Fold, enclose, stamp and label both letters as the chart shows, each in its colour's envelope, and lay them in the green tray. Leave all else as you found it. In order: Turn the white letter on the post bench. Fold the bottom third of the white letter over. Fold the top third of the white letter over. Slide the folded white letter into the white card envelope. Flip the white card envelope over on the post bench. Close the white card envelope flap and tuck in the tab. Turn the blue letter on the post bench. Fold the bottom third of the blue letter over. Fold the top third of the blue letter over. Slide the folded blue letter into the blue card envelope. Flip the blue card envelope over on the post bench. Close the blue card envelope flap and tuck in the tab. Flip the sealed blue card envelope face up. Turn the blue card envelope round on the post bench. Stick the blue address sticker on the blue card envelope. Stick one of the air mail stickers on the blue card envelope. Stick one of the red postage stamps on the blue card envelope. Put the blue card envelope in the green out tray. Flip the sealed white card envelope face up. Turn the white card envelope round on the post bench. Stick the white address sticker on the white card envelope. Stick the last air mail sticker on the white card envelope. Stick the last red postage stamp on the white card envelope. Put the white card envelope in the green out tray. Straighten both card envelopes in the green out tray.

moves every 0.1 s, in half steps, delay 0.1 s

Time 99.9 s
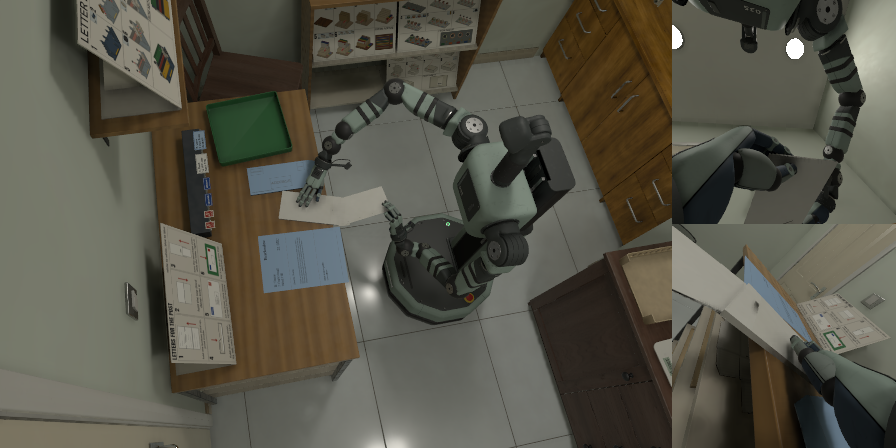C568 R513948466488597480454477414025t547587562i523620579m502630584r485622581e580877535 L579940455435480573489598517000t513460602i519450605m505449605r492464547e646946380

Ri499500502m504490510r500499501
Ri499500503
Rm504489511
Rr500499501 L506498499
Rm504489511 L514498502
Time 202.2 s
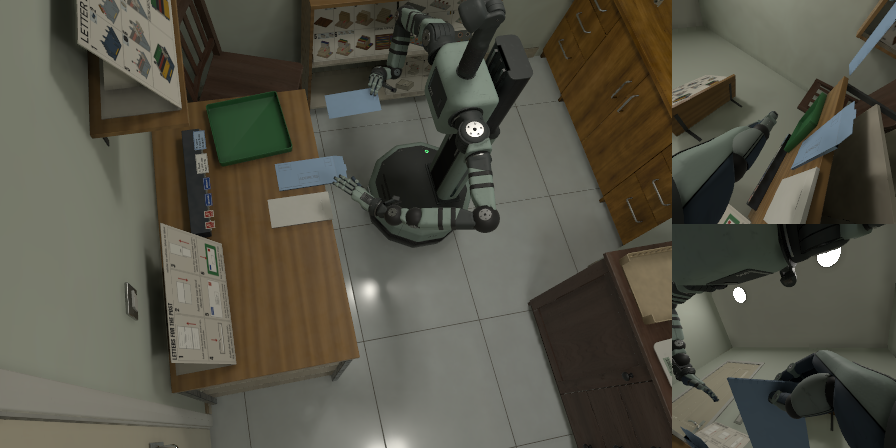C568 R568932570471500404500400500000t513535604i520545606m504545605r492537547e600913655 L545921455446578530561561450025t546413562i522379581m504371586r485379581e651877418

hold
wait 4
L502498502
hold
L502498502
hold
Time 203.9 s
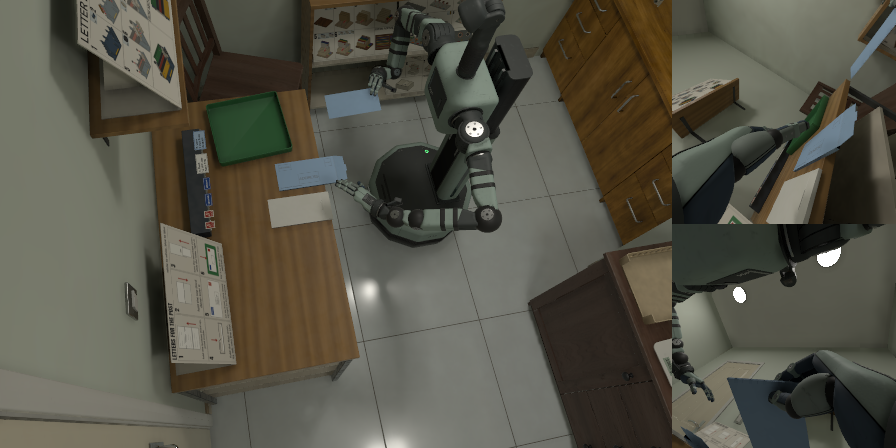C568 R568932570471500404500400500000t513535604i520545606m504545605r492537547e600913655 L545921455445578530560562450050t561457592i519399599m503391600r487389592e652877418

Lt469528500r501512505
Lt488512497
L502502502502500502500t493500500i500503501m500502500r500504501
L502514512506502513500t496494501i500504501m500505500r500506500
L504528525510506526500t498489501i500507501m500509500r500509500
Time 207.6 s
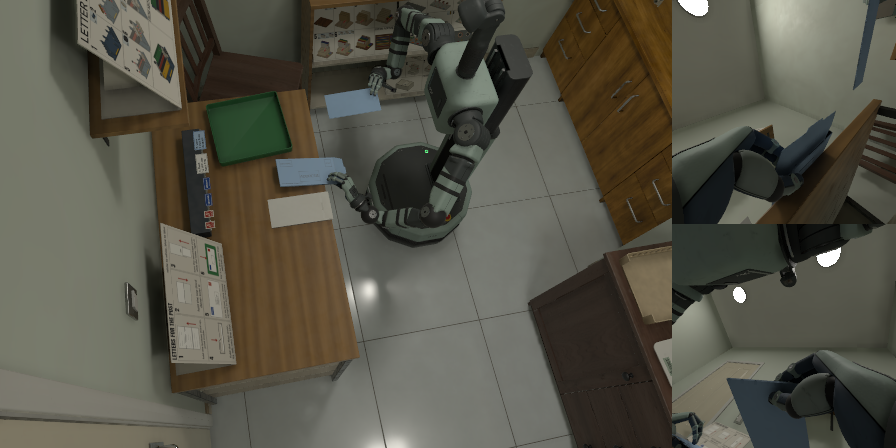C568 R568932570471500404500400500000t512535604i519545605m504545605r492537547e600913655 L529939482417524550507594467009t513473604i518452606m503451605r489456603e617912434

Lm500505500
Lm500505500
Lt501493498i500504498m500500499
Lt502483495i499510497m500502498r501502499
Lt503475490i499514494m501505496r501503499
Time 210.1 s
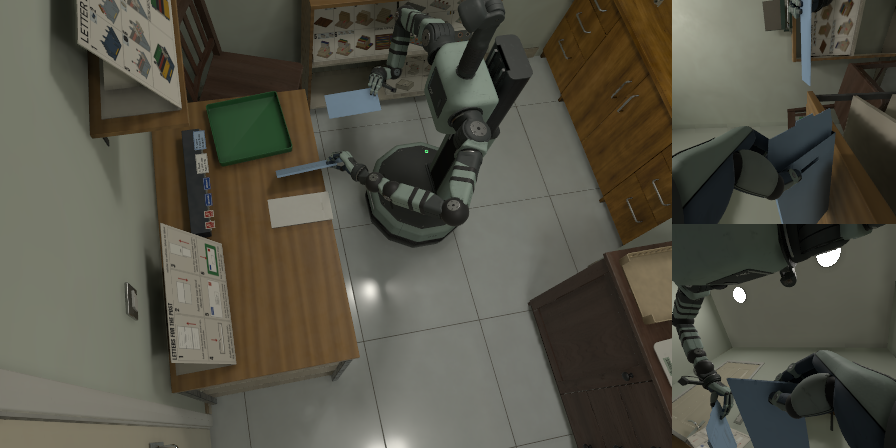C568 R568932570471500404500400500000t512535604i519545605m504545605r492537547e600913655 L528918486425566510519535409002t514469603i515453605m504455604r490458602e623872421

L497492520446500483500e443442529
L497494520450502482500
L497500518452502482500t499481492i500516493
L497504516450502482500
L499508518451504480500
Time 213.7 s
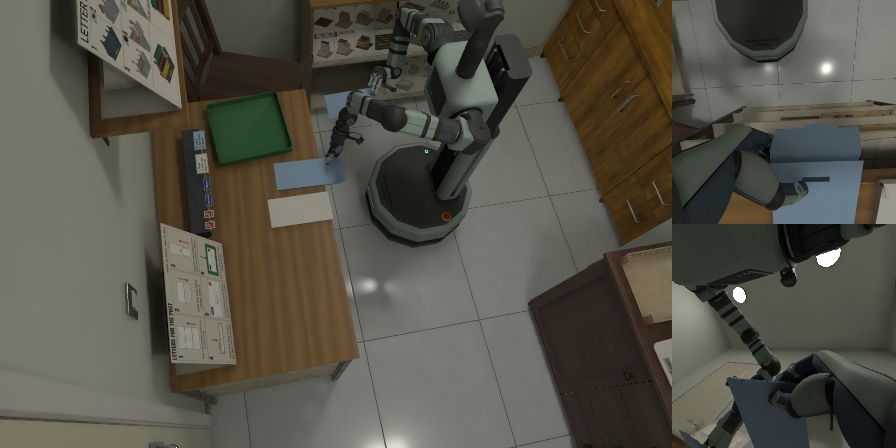C568 R568932571471500404500400500000t512535604i519545605m504545605r492537547e600913655 L526939495453541422485409462032t513483604i518438605m503439606r490438602e574852491

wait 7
L507500507
L519500523
L530498541
L536496552
L537484557506496501500
L536460550514490502500e514462514
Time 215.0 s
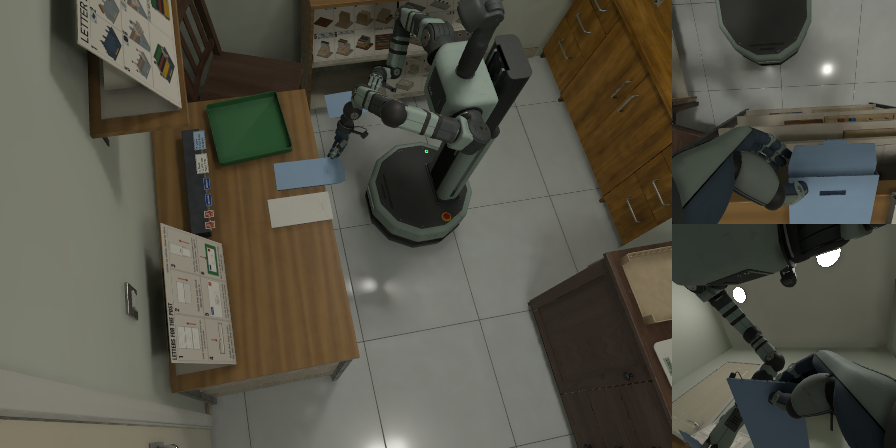C568 R568932571471500404500400500000t512535604i519545605m504545605r492537547e600913655 L532939503452541422485409462032t513483604i518438605m503439606r490438602e574851496

L531438531524482504500
L523422510534474505500
L511430483543466507500
L499454455549462508500
L490478438551462508500
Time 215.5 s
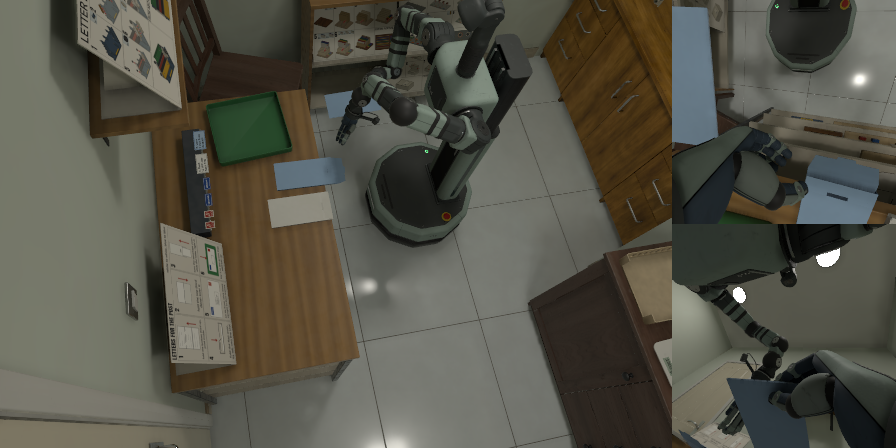C568 R568932571471500404500400500000t512535604i519545605m504545605r492537547e600913655 L539923508467562428501424434032t513483604i518438605m503439606r490438602e581838477

L487494429549462508500
L488500425549460508500
L488500425551460508500e559550374
L488500423551462508500e565558385
L488502421549462510500
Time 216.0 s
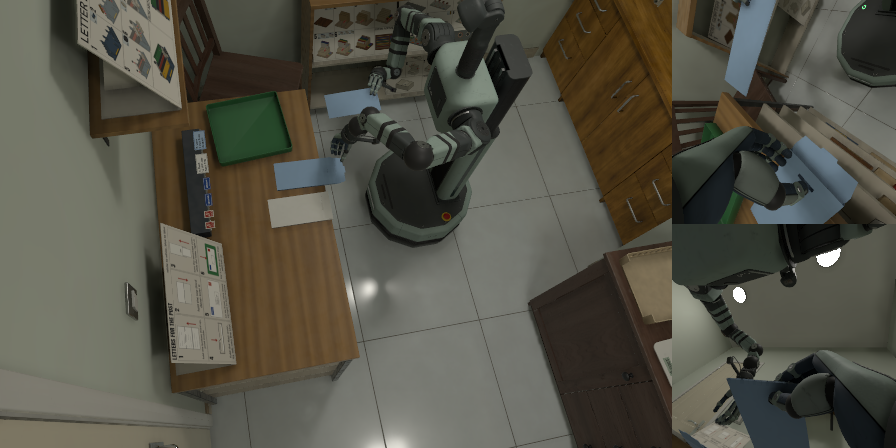C568 R568932571471500404500400500000t512535604i519545605m504545605r492537547e600913655 L535922491484589457534464413032t513483604i518438605m503439606r490438602e596848443

L490502423549460510500
L492504424549460508500
L490504423549462508500
L490504425549462510500
L492504436543466509500
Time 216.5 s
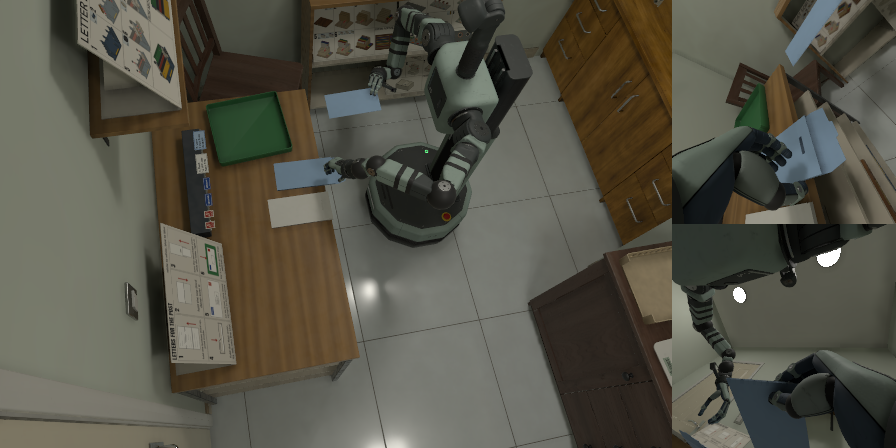C568 R568932570471500404500400500000t512535604i519545605m504545605r492537547e600913655 L532923472486599497566507425032t513483604i518438605m503439606r490438602e616863424

L497504453532476505500
L499502471520486503500
L500500490
L500498498502498502500
hold
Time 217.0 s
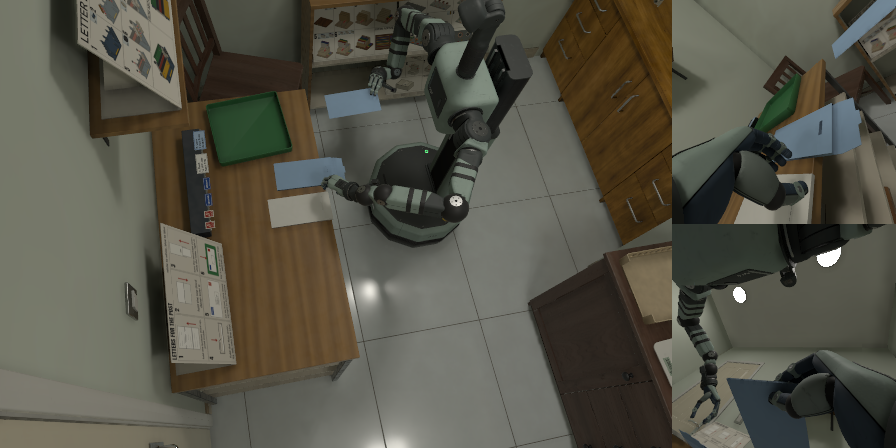C568 R568932570471500404500400500000t512535604i519545605m504545605r492537547e600913655 L530924463481597515576524440032t513483604i518438605m503439606r490438602e622867421

hold
Lt504499501i500497500m500499500
Lt523488499i501483500m500490502r500496501
Lt540470489i502465494m500471502r499479501
Lt541453474i504451481m500446490r497462495
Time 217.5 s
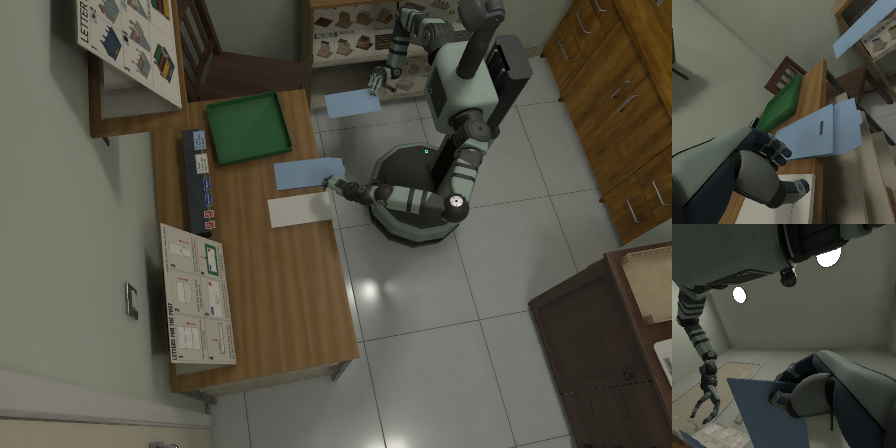C568 R568932570471500404500400500000t512535604i519545605m504545605r492537547e600913655 L530924463481597515576525440035t525478605i518429606m503433607r490436603e623867421

Lt520445463m500446481r496451483
Lt497453465m500462479r497461480
Li501492493
Lt490488492i501493494m500493493r499491491
Lt493497500r500496496
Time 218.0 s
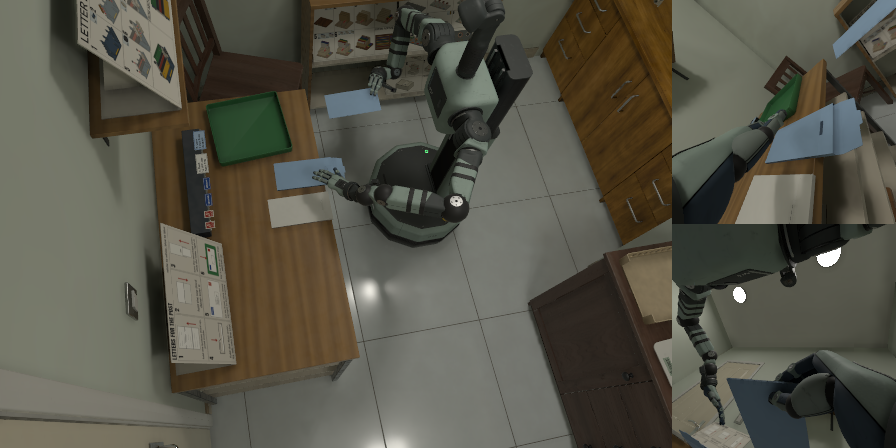C568 R568932570471500404500400500000t512535604i519545605m504545605r492537547e600913655 L530923463481597515576525440024t553416564i522385587m503374589r486382586e623867421

R506498491 L495504503t497499500i500497496
R512500476498502500500 L483516507498500498500i500499498r500499499
R519500456 L468530513i500498498
R526500441498504500500 L452544519498500498500i500498498
R529498432498504500500 L446550520
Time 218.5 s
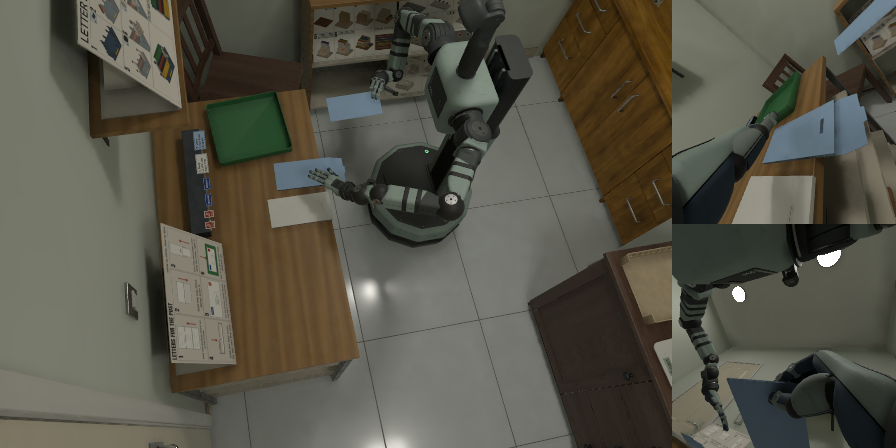C568 R571932563469499405500400501000t512535604i519545605m504545605r492537547e599917652 L525928465482597515577523440025t547413562i522380583m503371586r485378582e614869424

R532498428498504500500 L444550521498500500500i500499498e434526534
R534500426498504500500 L452546519498500500500e445530530
R532500428496504499500 L470538511498500500500
R532498428496504499500e503544456 L485530506498500500500i500499499
R534498428498504500500e506542452 L495530503
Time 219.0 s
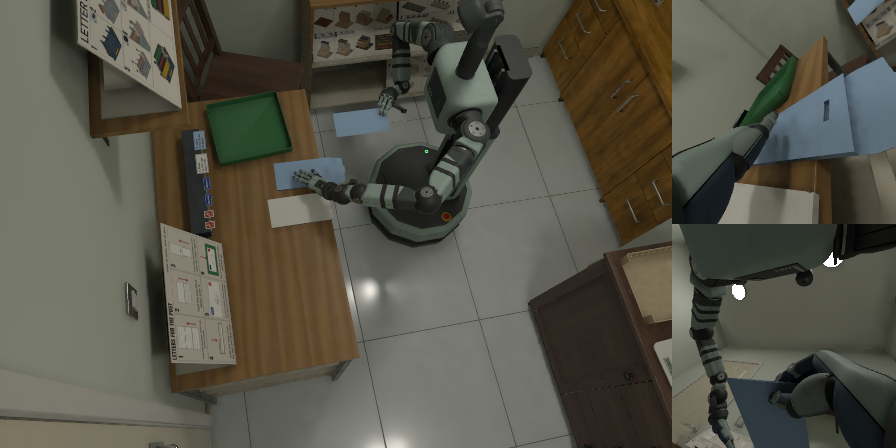C568 R578932545466497406500400504000t512535604i519545605m504545605r492537547e597925645 L513940470484598514577521440024t547413562i522381583m503371586r485378582e603874431

R534500428498504500500e505542446 L502532500i501498498
R530500428498504500500e505542442 L502528500i501498498
R530500428498504500500 L504522501i501500500
R530500428498504498500 Li500501501
R530500428496504497500t500510496i500495498 Li500501501m501504504
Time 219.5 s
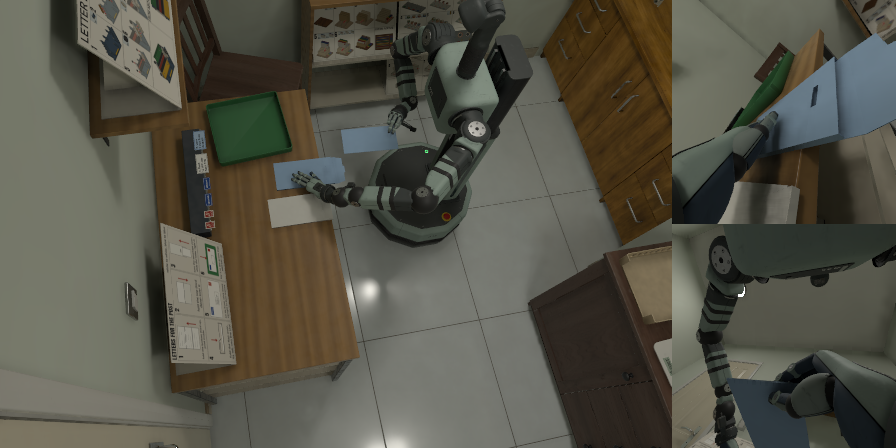C568 R587932523462494408499400506000t512535604i519545605m504545605r492537547e599939626 L512946470482597514576523440028t547413562i523377579m503368581r485376579e601878432

R532500428496504499500 L504512501m501504505
R530500430498504500500 Li500502502m501505506r500502503
R525500431498504500500e527524431 Li500503503m500506508
R508502440498504498500 Li500504504m500507509r499504505
R480504458 Lm500506507r499505505
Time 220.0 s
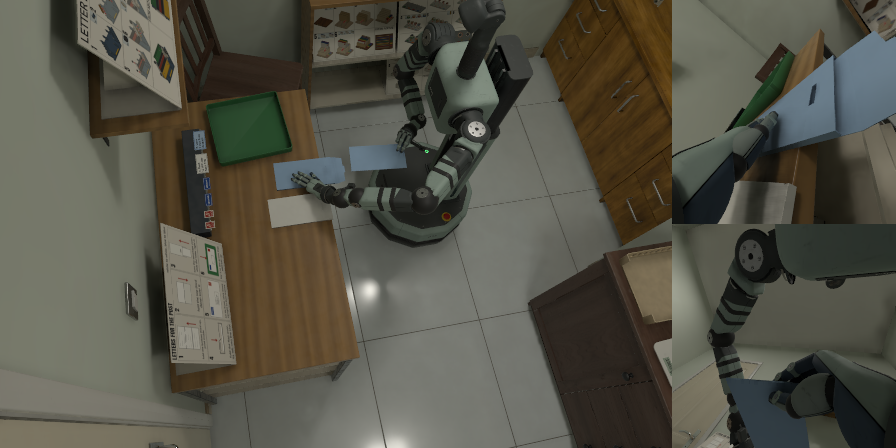C568 R594932504458492410499400510000t512535604i521545605m504546605r492537547e605946607 L512946470481597515576524440028t547413562i523377578m504368581r485376579e601878432

R463508476500500498500 Li500505505m500506508r499505505
R461512488501500496500 Li500505506m501506507
R468518495 Li500506506m501507508
R482522499500500498500 Lm501509509r500504505
R488524500501500496500 Li500504505
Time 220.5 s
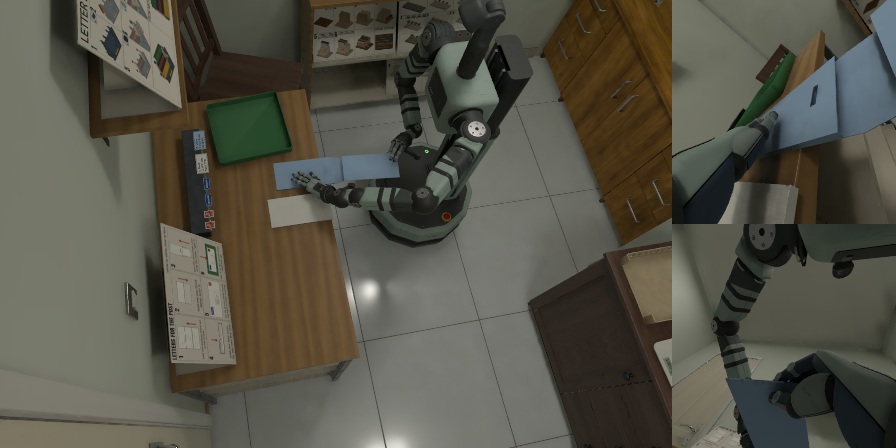C568 R586936498457493410496400509000t512535604i521545605m504546605r492537547e604946603 L511946470480597515576525440026t547413562i523379581m504369583r485378581e601878432

R490526500 Lr500504505
R494520501500500498500 Lm500508508
hold
Lm500508509
Rt501509497m500494497 Li499503503m500508509r499503503
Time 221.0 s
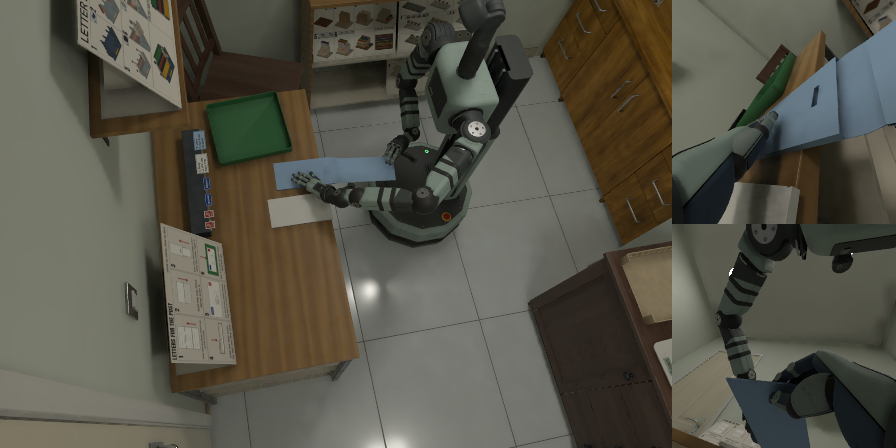C568 R584940498457494410494401509000t512535604i521545605m504546605r492537547e606947601 L511946470480597515576525440025t547413562i523380581m504370584r485379582e601878432

hold
Lm500509509
Rt502510496
R498500502 Lm501509509
Li500503504m501509509
hold
R500498502 Li500503503m501510510
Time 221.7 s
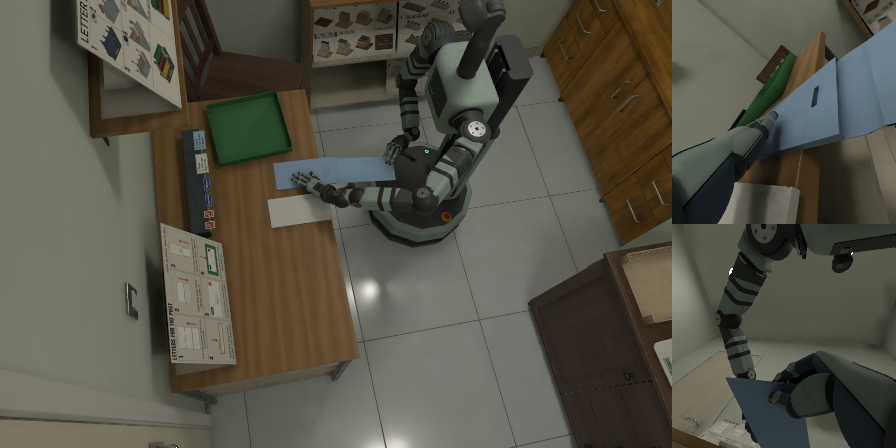C568 R584940498457494410494401509000t513535604i521545605m505546605r492537547e606947601 L511946470480597515576525440025t547413562i522380582m503370585r485379582e601878432

Li500502503
Lr500502502
R494498499498504500500
R488498498498506500500 Li500502502
R486498498
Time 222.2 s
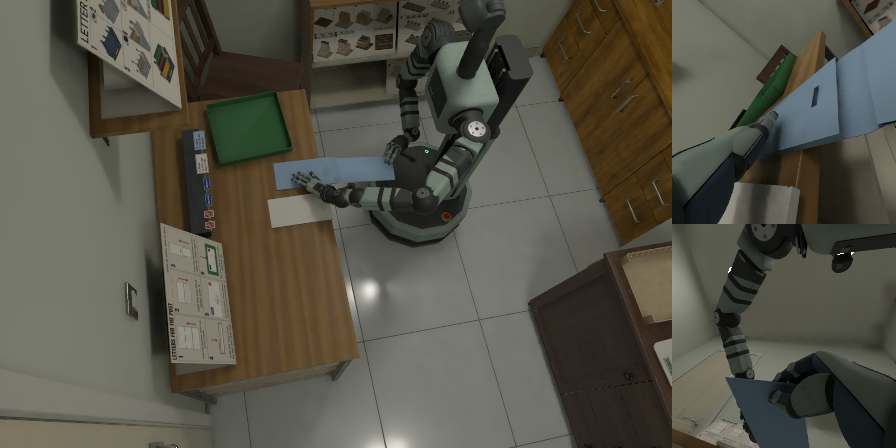C568 R583940498455494411494401510000t513535604i521545605m505546605r492537547e606947601 L511946470480597515576525440025t547413562i522379582m504371585r485379582e601878432

R486498500
R486500498 Lm501511510
R486500498
R486498496 Lm501511511
R488498496
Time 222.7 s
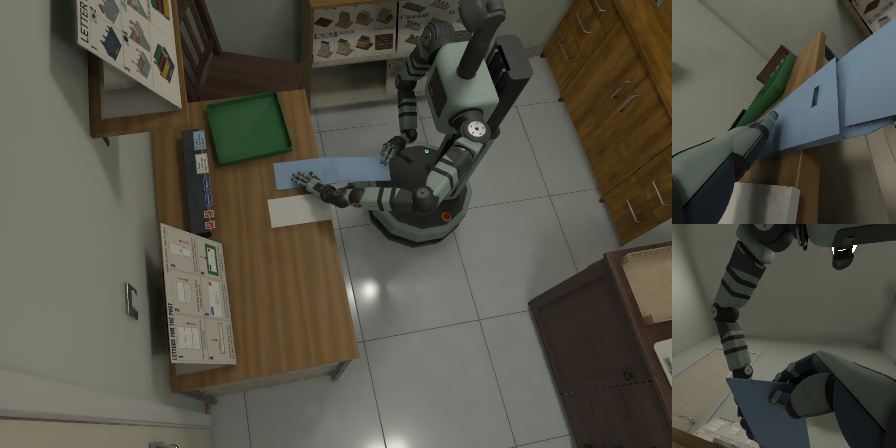C568 R579940497454494411494401510000t513535604i521545605m505546605r492537547e605947600 L511946470480597515576525440025t547413562i523379581m504371585r485379582e601878432

R493500495 Lm501511511
R497500495 Li500502502r500502502
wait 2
Lm500512512
hold
R500500500i498494498
R496500497 Li499502502
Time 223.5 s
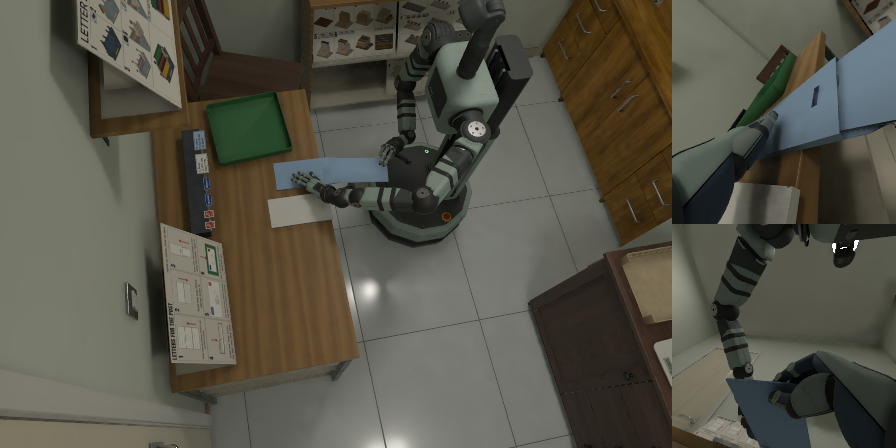C568 R578940496454494411494401510000t513535604i521545605m505546605r492537547e604947598 L511946470480597515576525440025t547413562i523380581m504370585r485379582e601878432

R490500496
R484502499500498502500
R479502505502496502500e491498507
R475502506502494502500
R470500507500494502500
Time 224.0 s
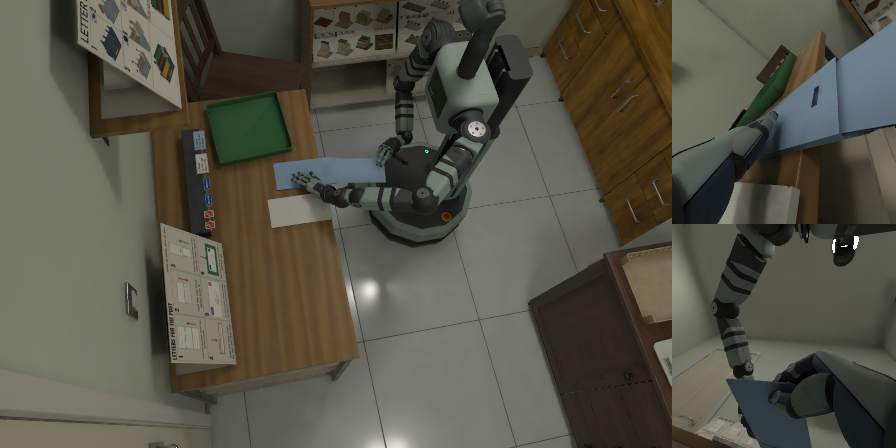C568 R574940496456494410495401509000t513535604i520545605m505546605r492537547e602946598 L511946470480597515576525440025t547413562i522380581m504370585r485379582e601878432

R465500504499496504500 Li500502502
R463500504499496506500
R463502506499494506500
R463502506499494504500
R461500502499496504500 Li500503503r499502503
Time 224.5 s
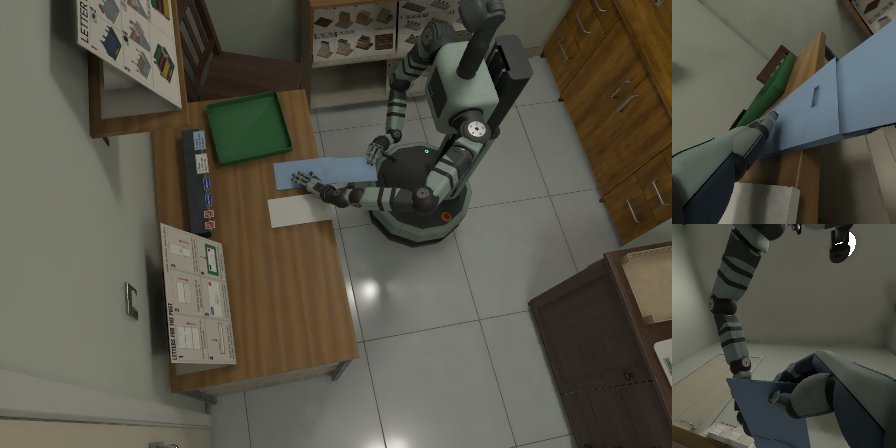C568 R565941497461492408499400510000t513535604i520545605m505546605r492537547e597945598 L511946470480597515576525440025t547413562i522380581m504371585r485379582e601878432

R462498500 Lm501513511
R460500498500498502500 Li500502502r499501502
R458500495500498502500 Lm501513511r500502502
R458500495500498502500 Lm501513512r500501501
R460500496 Lm501514512r500503504
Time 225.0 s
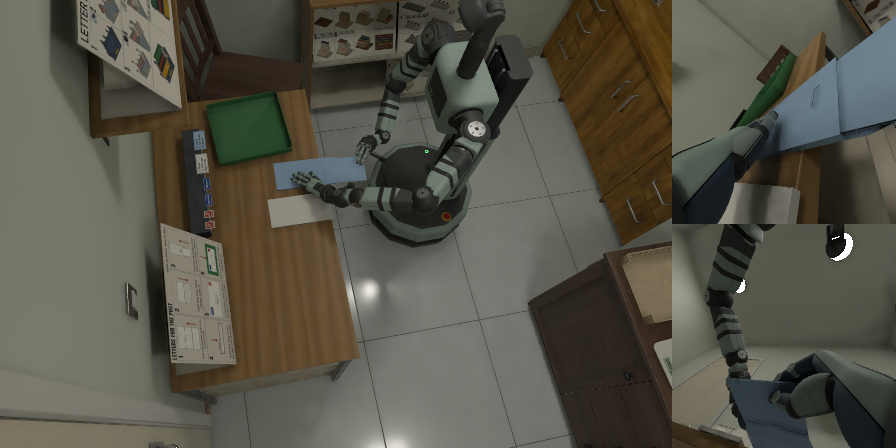C568 R553941496464490407501401510000t513535604i520545605m505546605r492537547e592943593 L511946470480597515576525440025t547413562i523380581m504371585r485379583e601878432

R464498496500500502500 Li500502503r500501502
R472498498
R484498499 Lm500514512r500503504
Li499502502r500501500
R500500502 Lm500513512
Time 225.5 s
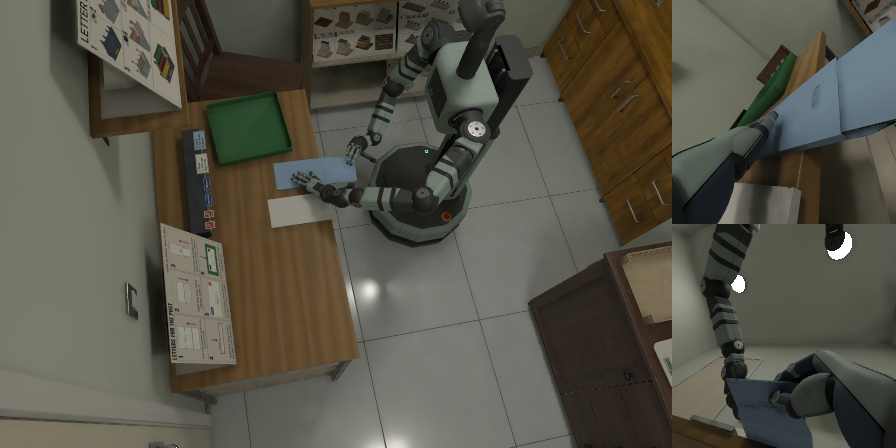C568 R546941496464489407502401510000t513535604i520545605m505546605r492537547e590942589 L511945470480597515576525440024t547413562i523380582m504372586r485379583e601878432

Li499501501r500500499
Rt501508498i499495498m500496498
Rt500503499i500498499m500498499 Lm501514513r500501501
Rt500499500i500501500m500501500 Lm501514513r500500501
R500500502500498500500
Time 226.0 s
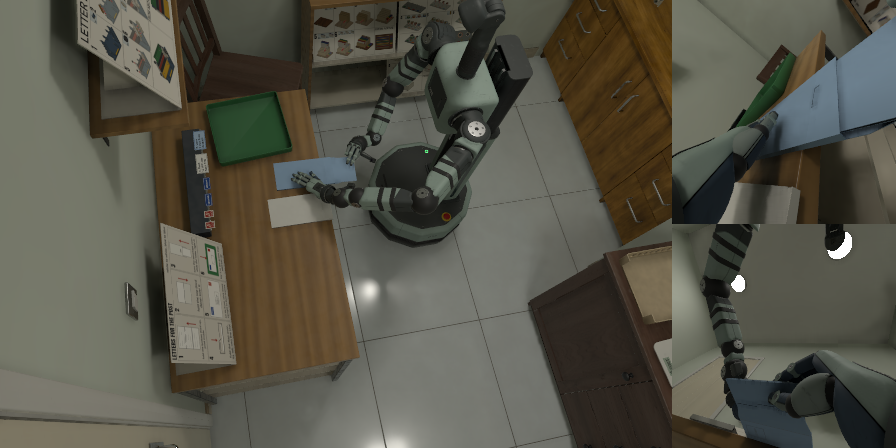C568 R546941496464490407502401510000t513534604i520545605m505546605r492537547e590942589 L511946470480597515576525440025t547413562i522380581m504371585r485379582e601878432

Rt500499500i500501500m500501500 Lr500501501
Ri500501500m500501500 Lr499500500
Rt500497500i500503500m500503500 Lm500514514r500501500
Rt500492500i500508500m500507500r500499502 Li500501502r500501501
Rt500489500i500510500m500510500r500498505 Lr500501500
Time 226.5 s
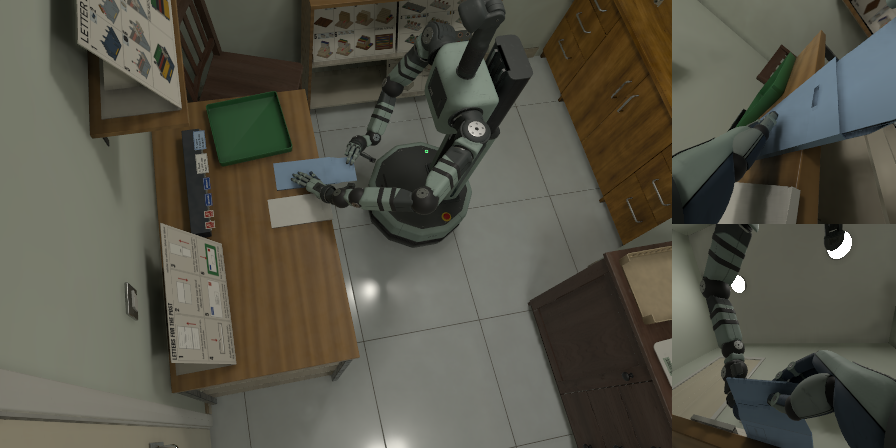C568 R546941496465490407502401510006t513531604i520549606m505550605r492536547e590942589 L511946470480597515576525440025t547413562i522379581m504371585r485378582e601878432

Rr500498506 Lr500501501
Rt500494500r500498506 Li500503504
Rr500499504 Li499504504
Li500501501m500515514r500501502
Rr500500502 Li499503503
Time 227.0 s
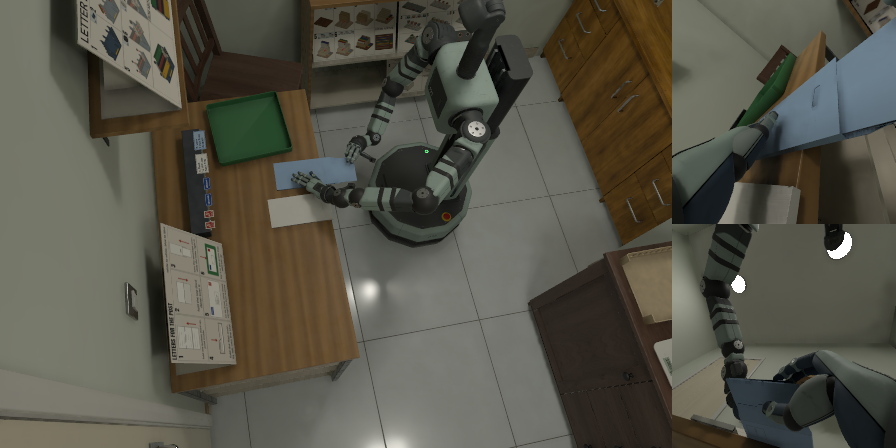C568 R546941496465490407502401510023t512522604i520557606m505558605r492534554e590942589 L511945470480597515576525440025t547413562i522380582m504371586r485379582e601878432

Rr500500501 Li500501501r501500500
Rm501500500 Li500501501r500499499
Li500500499m500515513r501500500
Lr500500499
R504500503
R517500509 Li500501501m500513512
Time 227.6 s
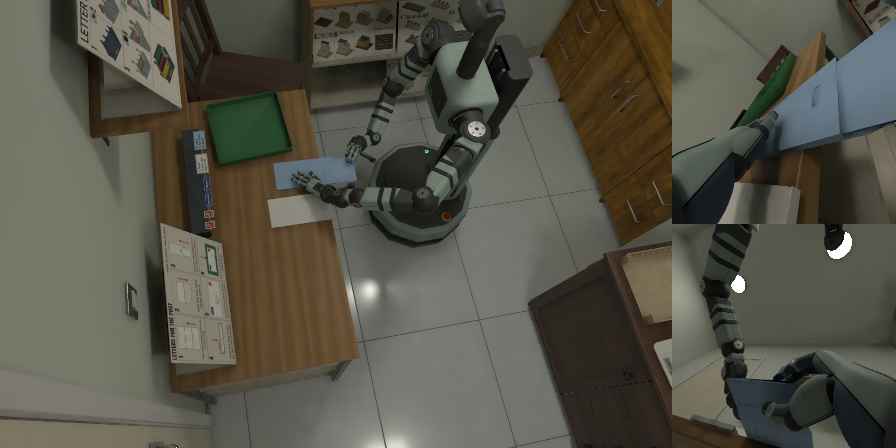C568 R546941496465490407502401510024t512521604i520557606m506558605r492534555e590942590 L511946470480597515576525440025t547413562i522380581m504371585r485378581e601878432

R533498520 Li500500501m500514512r500500501
R546496530504500499500e511506556 Lr500500501
R551490533509502495500e502498575 L504516499i500501502m500515513
R544472529522504489500e465476592 L494514497i500501501r500500499
R530458525537504484500e432448598 L485516495i500502501r500501500
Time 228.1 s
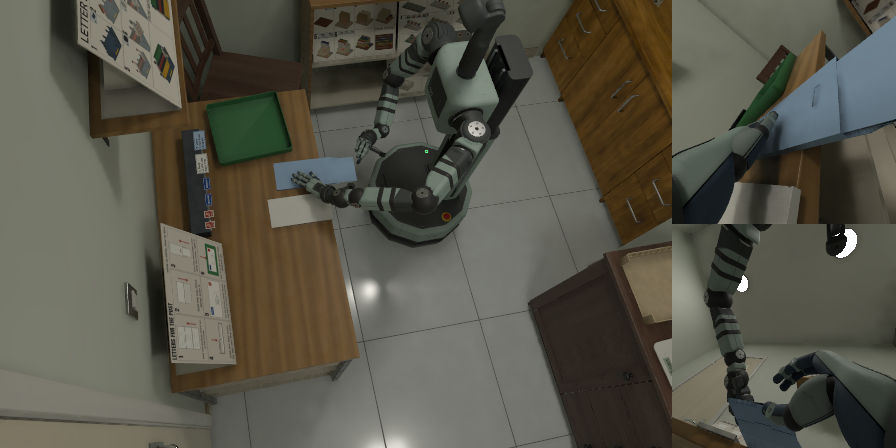C568 R557938502463499407498400502024t512521604i520557606m506558605r492534555e589940606 L511946470480597515576525440025t547413562i523379581m505372586r486379583e600878432

R516454525548504477500e428432594 L473516492m499515513r499499499
R507452521555506472500 L465518490m497515513
R497456518557506473500 L465518490i499500500m496515513
R489462516557504473500 L471518491i499499500r499498497
R479470517557504475500 L481518493i499500500
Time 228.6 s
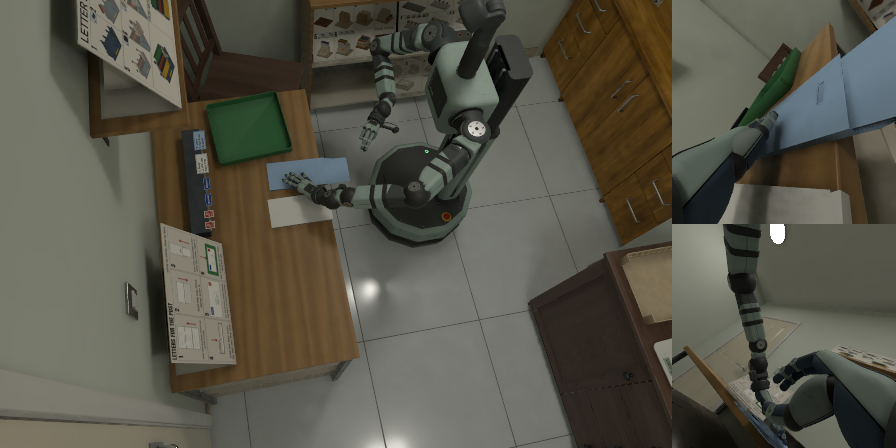C568 R559929507464547419477412459024t512521604i520557606m506558605r492534555e575926624 L502945469480597516575526439024t547413562i522380581m508372586r485378582e595879437

R471478514555504474500 Lr500499498
R470484511551506476500 Li501500500m494515514r500499498
R470486511546506481500 Lr500499498
R472490510541504482500e436360469 Lm493514513r500499499
R474492510537504484500e446354455 Lm493514513
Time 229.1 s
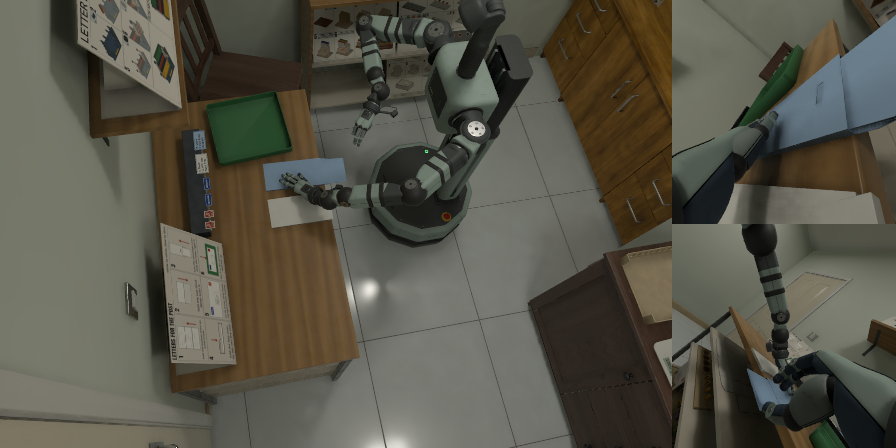C568 R552925512475584451460445426024t512521604i520557606m506558605r492534555e558900626 L500946468480597516575526439025t547413562i523379581m507372586r485379583e592880439

R476494512533506485500e465376452 Lm492513512
R480496509524504488500 Lm492514512r500498497
R489498504513502492500 Lm492514513
Li500500501
hold
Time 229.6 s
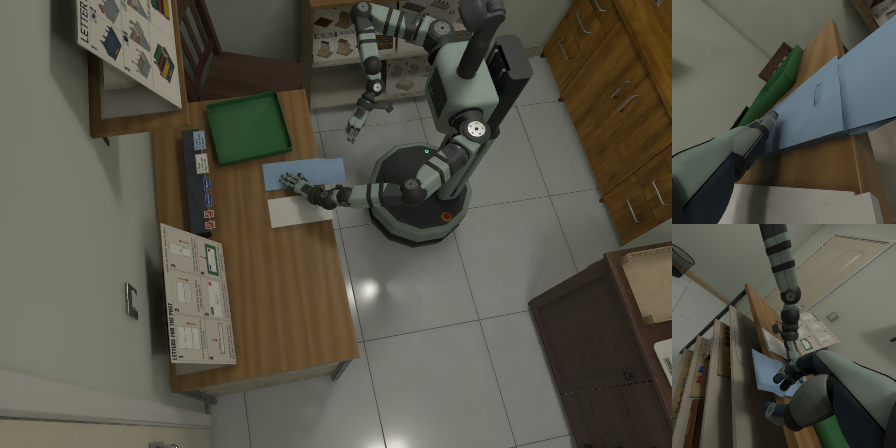C568 R548924515483594471453466418024t512521604i520557606m506558605r492534555e550874617 L500946468480597515575525439025t547413562i523379581m504371585r485378582e592879439

Li499501501m493513512r500500499
Li499500500m494513512
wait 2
Li500501501m495513512
hold
Lr501499498
Li501500500r501499498
Lr501499497
Rt510504501i500508500m500503501r500500501 Lm496513511r501499497
Rt532519495i501528498m500514503r500498511 Li500501501r500499496
Rt543535482i502551486m499542500r497518538 Lr500498496
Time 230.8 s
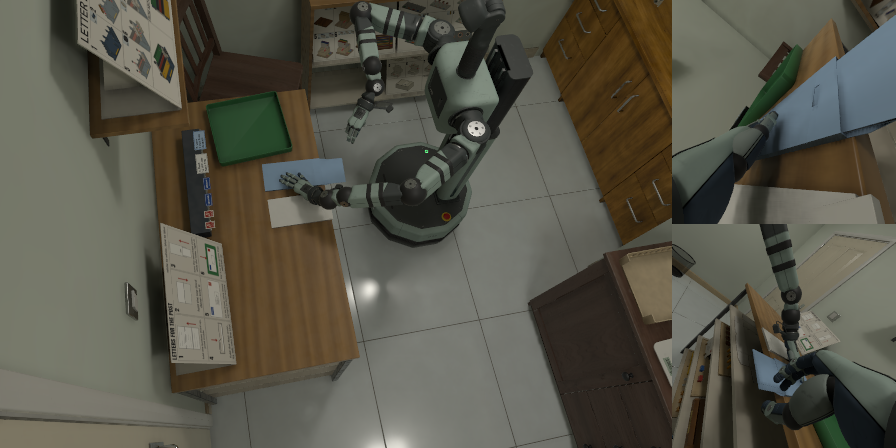C568 R548924515483594471453466418025t517522605i520561606m506559605r492534556e550874616 L500946468480597515575525439025t547413562i523379581m503371585r485378582e592879439

Rt534549468i501549481m498556489r495560542 Li500501500m496514512r500497494
Rt506552462i501536479m498555478r494586517 Li500501501r500500501
Rt493536472 Lm496515513r500502503
Rt489519485i500508492 Lr500502503
Rt493505497i500503496m500505495r500510492 Lm497514513r500502502
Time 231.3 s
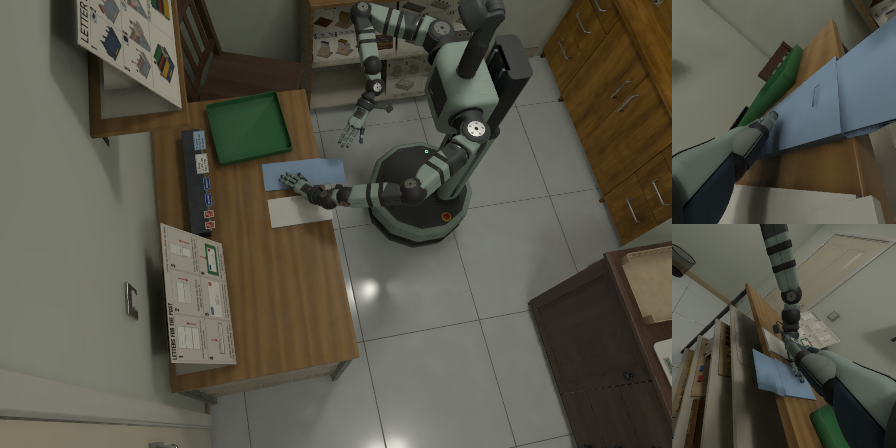C568 R548924515483594471453466418025t551585564i522619584m504627588r486616588e550874616 L500946468480597515575525439025t547413562i523379581m503371585r485378581e592879439

R502502498t496502500r499506494
R507514495504496503500
R514530490509492506500 Lm497515514
R523550485515488510500t499501499r500501498 Li500501502
R529568480518484513500r500500499
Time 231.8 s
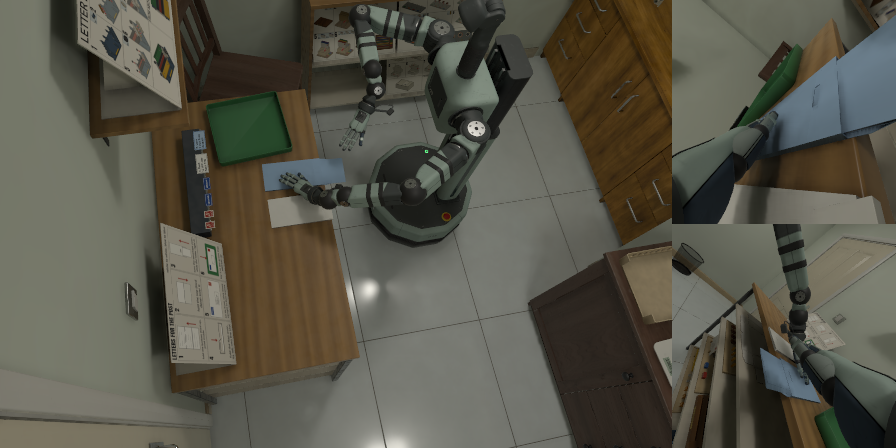C568 R550930513481595475459469414025t547587563i522620581m504629586r485622582e549876612 L500946468480597515575525439025t547413562i523379581m503371585r485378581e592879439

R526574480516482513500
R517572482515486510500e497548471 Li499503503
R502564490509492506500 Li499504504
R487548494 Li499503503
R470528495r500500501 Li499500500
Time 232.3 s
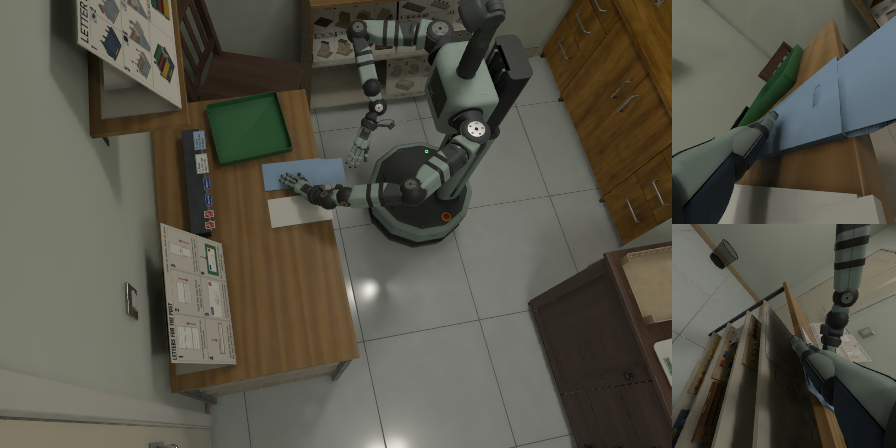C568 R553948509476596484471477407024t547587562i522620581m504629586r485622581e549886605 L500946468480597515575525439025t547413562i522380582m504371586r485379581e592879439

R461510494
R455500491
R453498490r500499500
R453498490r500501499e500502498 Li500500499
R455498493r500500499
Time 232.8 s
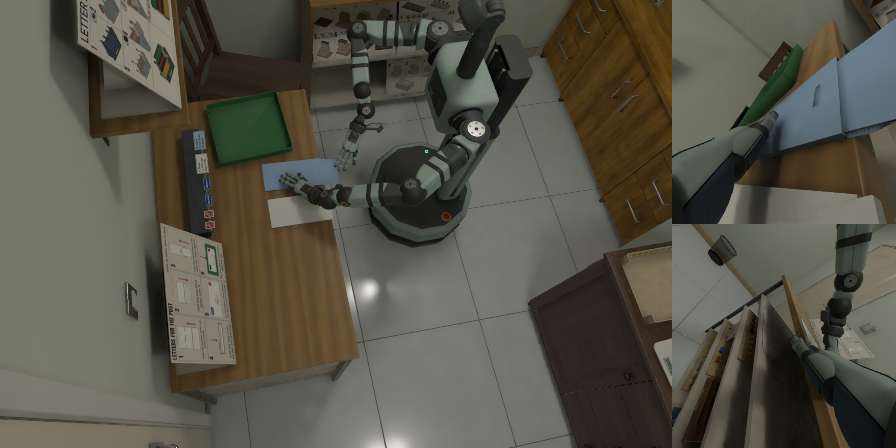C568 R542949507476596483470476407024t547587562i522620581m504629586r485621582e548885605 L500946468480597515575525439025t547413562i522379581m504371586r485379581e592879439

R457500493 Li500501500
R461498492r500499501
R467500493 Li500500501m497515513
R472500496 Li500499500
R476500498 Li500500501
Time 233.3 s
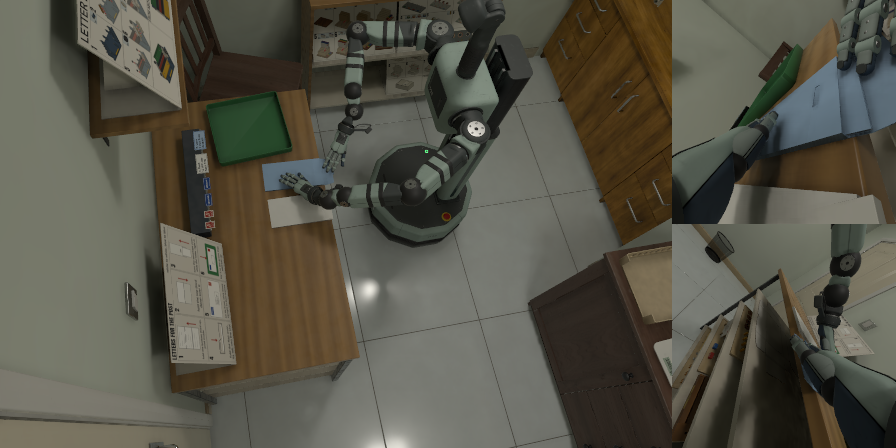C568 R531949505476596483471476407025t547587562i522620581m504629586r485622582e548885604 L500946468480597515575525439025t547413562i522379581m504371586r485379581e592879439

R480500497
R488502498500500500500
Li501500499
Rr500499501
Li501500500
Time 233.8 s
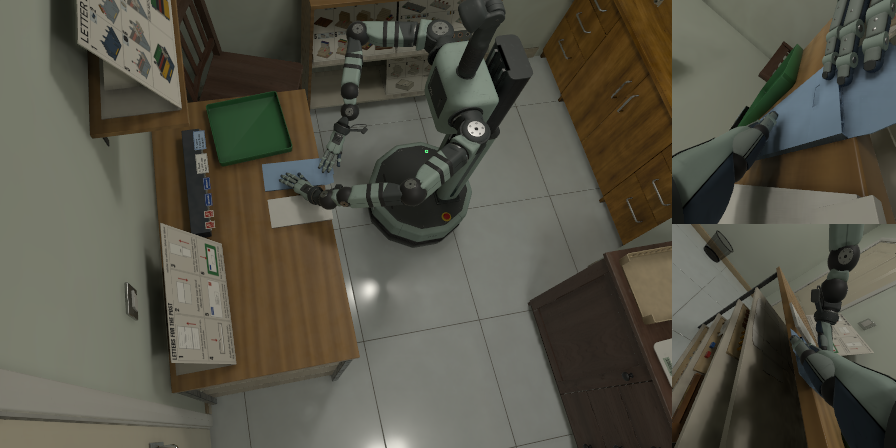C568 R528949504476596483471476407025t547587562i522620581m504629586r485622581e548884603 L500946468480597515575525439025t547413562i523379581m504371586r485379581e592879439

Rm499500500 Li500500501
hold
R498502502
Li500500499
Li499500500
hold
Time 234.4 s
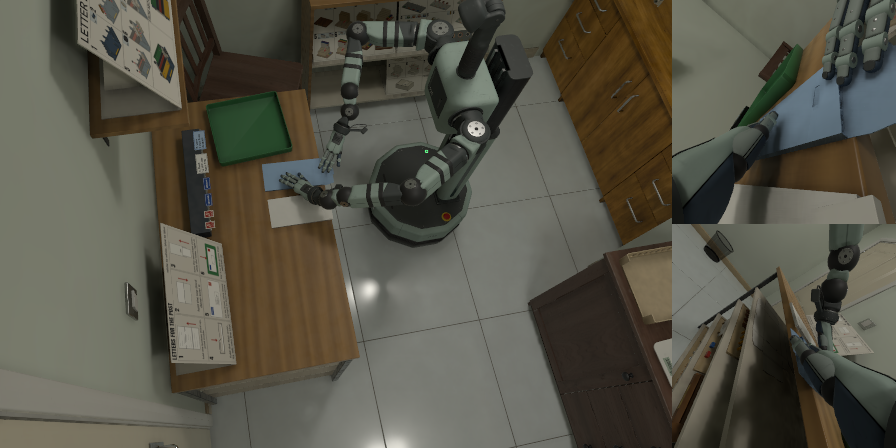C568 R528949505476595483471476407025t547587562i522620581m504629585r485622581e548885603 L500946468480597515575525439025t547413562i523379581m504371586r485379581e592879439

Rr500498502 Li500500499
hold
R504500503
R514496504 Li500500499
R526494504r500498502 Li500499498
R538492506r500498502e500502510 Li500499498
R549494510r500501500e502506511 Li500499498
